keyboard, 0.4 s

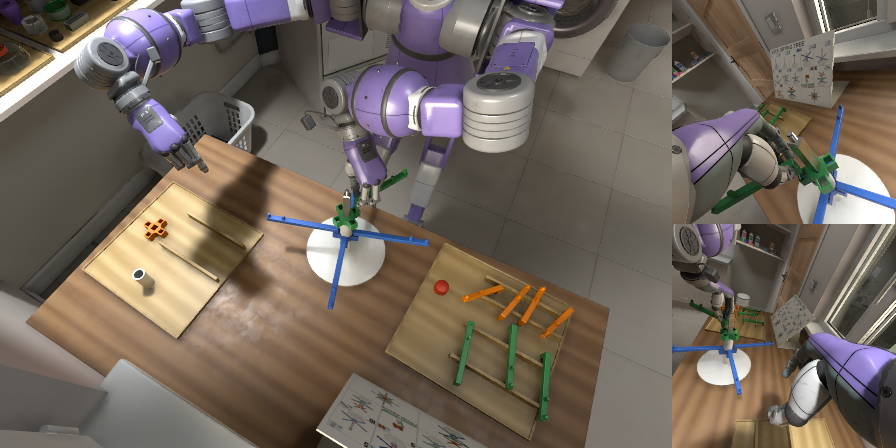R -289 602 515, 26 96 6, 57 -10 -82, 29, tips 15 16 124, 15 77 126, 7 43 74, -10 40 66. L 44 690 480, -5 100 -7, -54 3 84, 7, tips 15 -37 124, 24 -59 125, 5 -59 125, -11 -42 56. Base. Camera 918, -1 86 51, 100 1 0

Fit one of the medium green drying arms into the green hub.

R> x1 L> a2 f2 x7
